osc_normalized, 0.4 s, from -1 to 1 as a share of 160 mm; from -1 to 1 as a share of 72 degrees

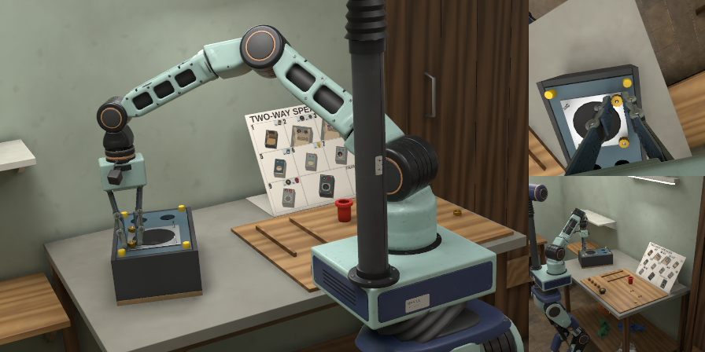R 471 419 141, 0 0 -100, 18 98 0, 19. Base. Camera -1165 812 796, 87 -39 -31, -43 -90 -7

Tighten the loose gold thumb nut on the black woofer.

[0.000, 0.000, -0.006, 0.002, 0.001, -0.701, 0.86, 0.000, 0.000, 0.000]
